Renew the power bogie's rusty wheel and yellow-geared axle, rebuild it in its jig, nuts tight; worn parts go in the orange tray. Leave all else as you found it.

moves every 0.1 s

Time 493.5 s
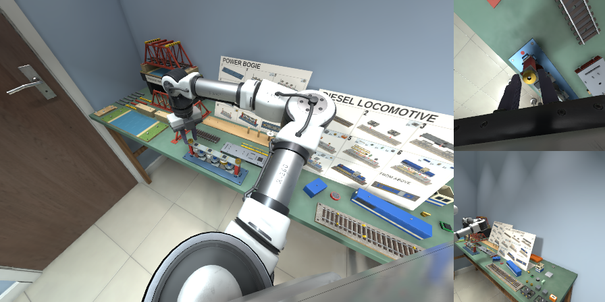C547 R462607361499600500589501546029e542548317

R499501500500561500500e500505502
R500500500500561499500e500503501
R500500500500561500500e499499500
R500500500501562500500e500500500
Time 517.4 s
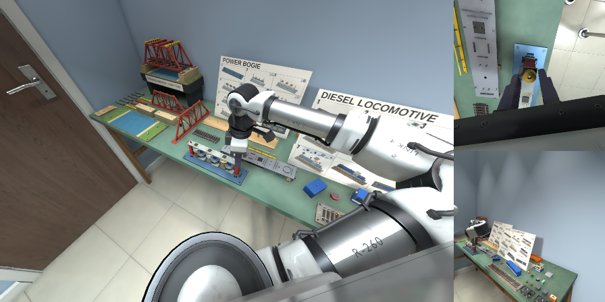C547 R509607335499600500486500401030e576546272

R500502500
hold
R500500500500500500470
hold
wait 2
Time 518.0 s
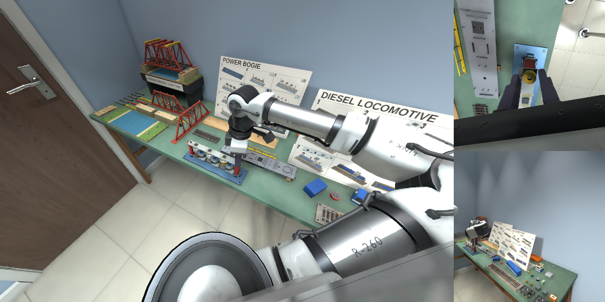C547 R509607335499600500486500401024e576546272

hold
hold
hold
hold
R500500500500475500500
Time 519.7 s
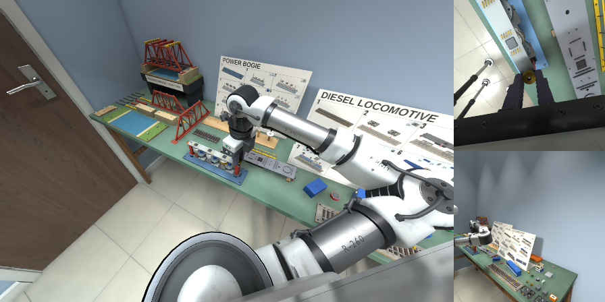C547 R510607335500600500558500582020e579563278

R500499500499440500500e501501500
R500499500500440500500e500496498
R500499500500439501500e500500499
R500499500499439500500e500498500
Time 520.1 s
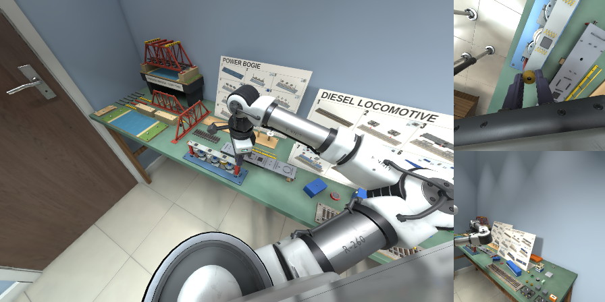C547 R510607335499600500473499596020e579562277

R500499500499439500500e500498500
R500499500500440500500
R500499500500440500500e500500500
R499499500500439500500e500498500
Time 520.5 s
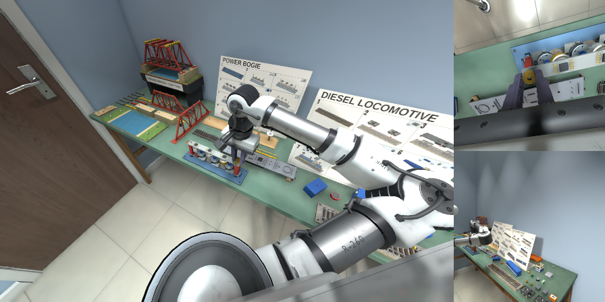C547 R509607335499600500409499541020e579563277

R500499500500439500500e499495499
R500499500500439500500e500498499
R500499500499443500510
R500499500500464500509
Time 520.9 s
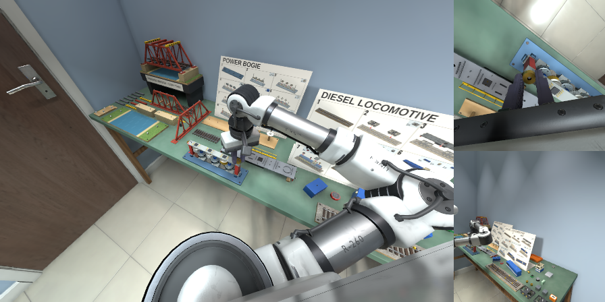C547 R510607335499600500406499467020e579563278

R500499500500486500500
hold
hold
hold
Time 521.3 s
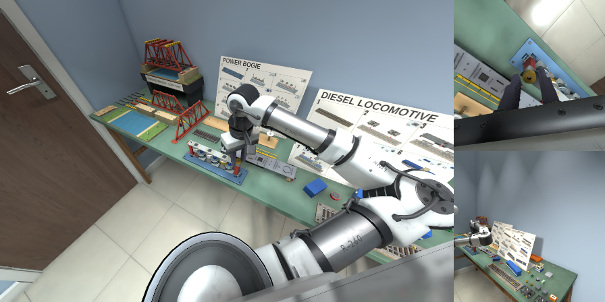C547 R509607335499600500410499455029e579564278

R500501500500505500500
R500501500500525500500
R500500500500547500500
R500499500500559500500e498476492
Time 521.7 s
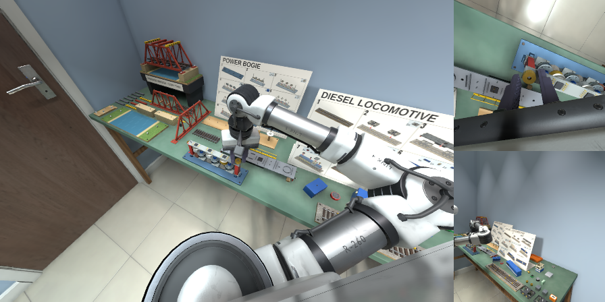C547 R509607335499600500400499500029e579561277

R500500500500562500500
R500500499500562500500
R500500500500561500500
R500500500500561500500
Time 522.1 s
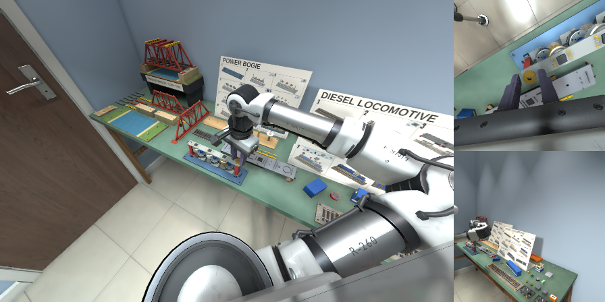C547 R509607335499600500438500578029e577551274

R500500500500562500500e498491497
R500500500500562500500e501502500
R500500500500561500500e501503500
R500500500500561500500e500501500
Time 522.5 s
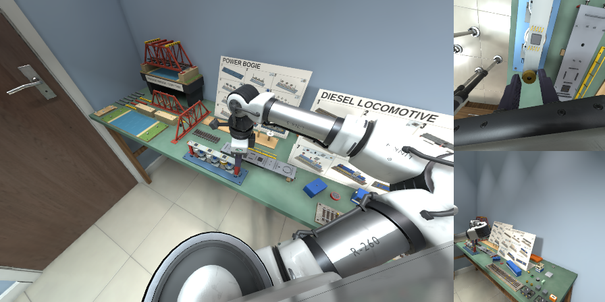C547 R510607335499600500511500599029e577549273

R500500500500561500500e499499500
R500500500500561499500e500499500
R500500500500562499500e500499500
R499500500501562500500e500499499
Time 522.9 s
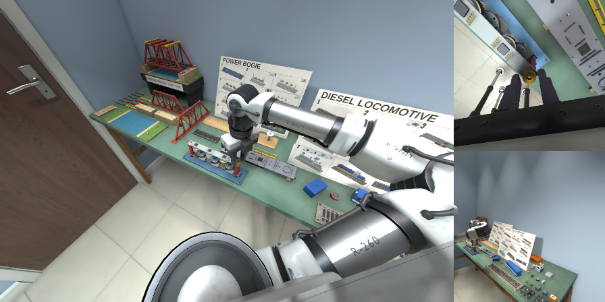C547 R509607335499600500590501543029e577548273

R500500500501561500500e500499499
R500500500500561500500e501504501
R500500500500562500500e499499500
R500500500500562500500e500501500
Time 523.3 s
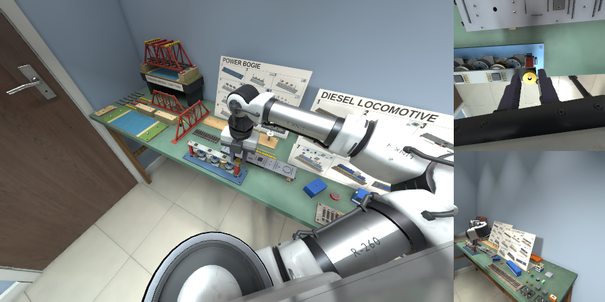C547 R509607335499600500594501467029e577548273

R500500499500561500500e499497499
R500500500500561500500e500501501
R500500500499562500500e499497500
R500500500500562500500e500500500
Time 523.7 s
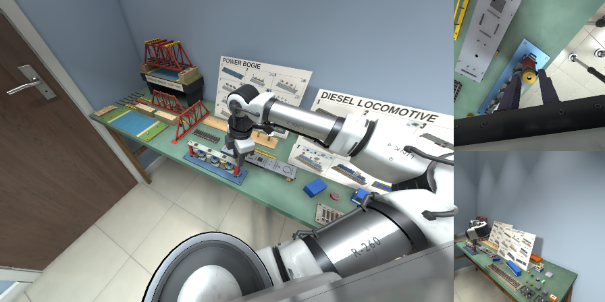C547 R509607335499600500522500402029e577548273

R500500500500557499487e499497500
R500500500500536500500
R500500500500514500500
hold
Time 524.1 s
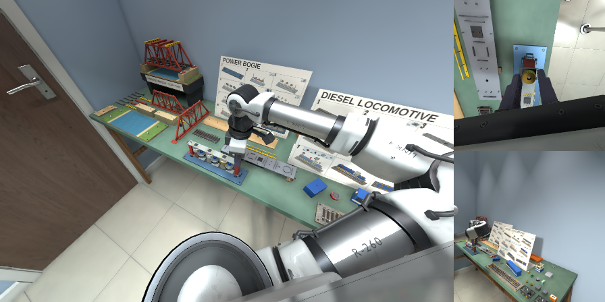C547 R509607335499600500479500402021e576547273

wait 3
R500500500500500500495
hold
hold
R500500500500475500500
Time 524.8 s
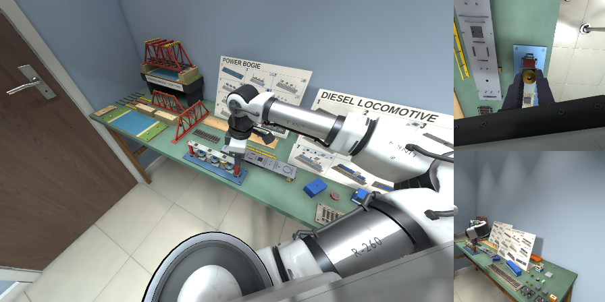C547 R509607335499600500482500402020e576547273

R500500500500450500500e506523507
R500500500500439500500
R500500500500439500500
R500500500500439500500
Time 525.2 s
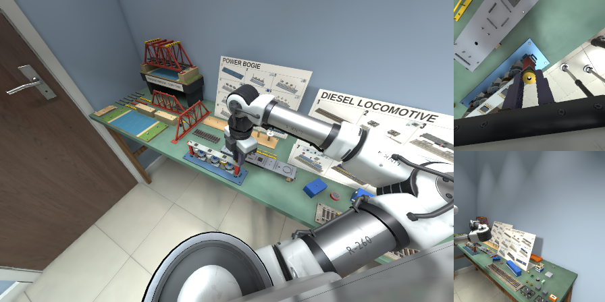C547 R510607335500600500555500416020e578556275

R500500500500439500500
R500500500500438500500e500510504
R499500500499438500500e501505502
R500500500499439500500e500506503
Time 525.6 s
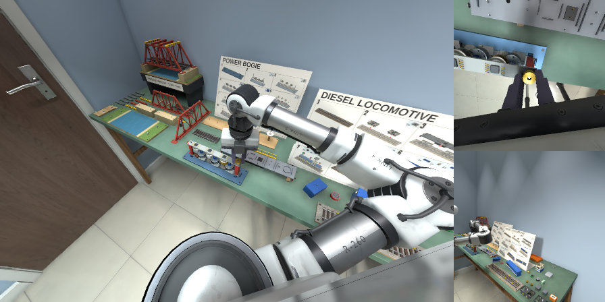C547 R509607335500600500600500502020e579561277

R500500500500439500500e500501500
R500500500500438501500
R500500500500438500500e500498499
R500500501500439500500e500497499
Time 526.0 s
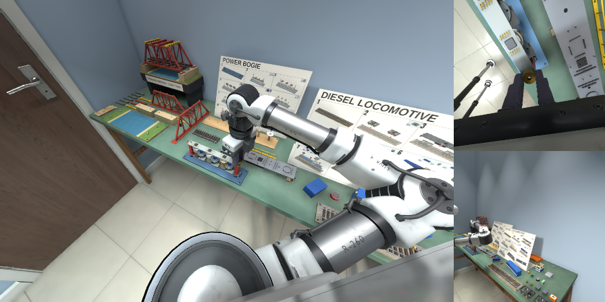C547 R509607334500600500561500579020e579563278

R500500500500439500500e499495499
R500500500500438500500e500498499
R500500500500438500500e500503501
R500500500500439500500e499498500
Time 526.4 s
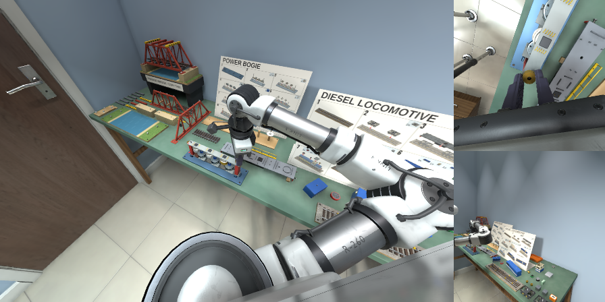C547 R510607335500600501476499597020e579562277

R500499500499439500500
R500500500499438500500e499498501
R500500500500438500500e500501500
R500500500500439500500e500495498
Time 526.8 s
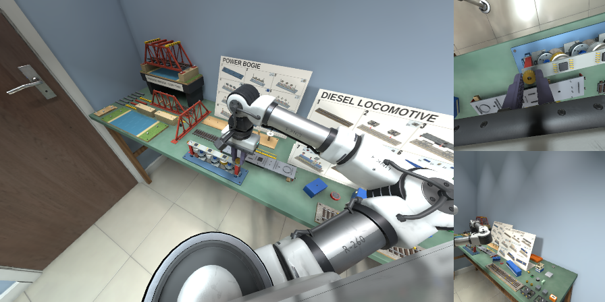C547 R510607335500600501409499542020e579562277

R500499500500439500500e500500500
R500499500500438500500
R500499500500442500510
R500499500500463500508
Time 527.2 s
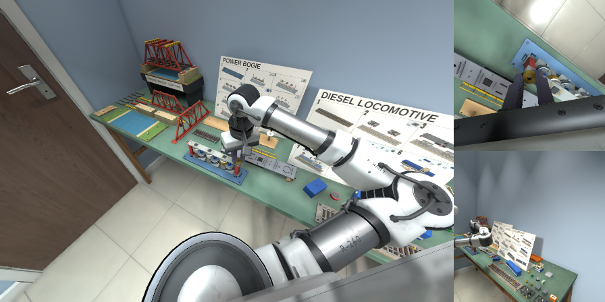C547 R510607334499600500408499460020e579566278

hold
hold
hold
hold
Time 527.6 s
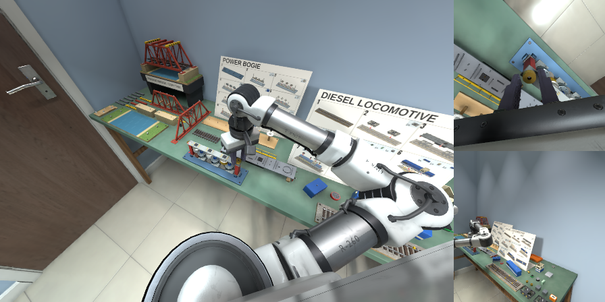C547 R510607335499600501410500456028e579567279

R500501500500504500500
R500501500500524500500e499489497
R500500500500547500500
R500499500500559500500
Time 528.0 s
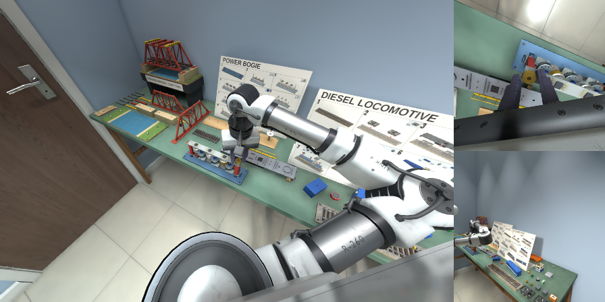C547 R510607335500600500400500500028e579563278

R500500500500562500500
R500500500500562500500
R500500500500561500500
R500500500500561500500e495474492
